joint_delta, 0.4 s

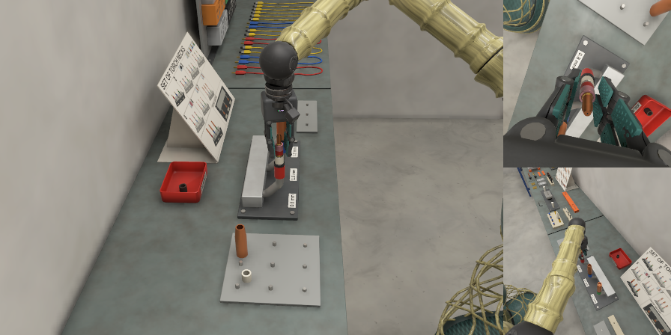R joints 129 41 55 104 -64 -78 -42, 726 -195 188, 0 0 -100, 100 6 0, 29. Torso joints 533. Base. Camera 825 869 879, -2 -82 -58, -100 6 -5

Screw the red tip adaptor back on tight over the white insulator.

R456521562502463465025500 B500500500
